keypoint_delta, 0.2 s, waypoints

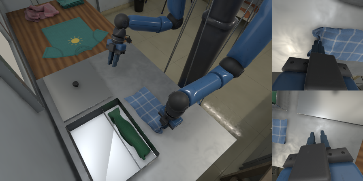R -118 630 638, -26 88 -39, -83 0 56, 22. L 155 710 309, -4 100 3, -58 -4 81, 3. Base. Camera 729, 2 81 58, 100 -2 0

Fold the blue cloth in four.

R501499500 L491470527500501482496499490 B500499500
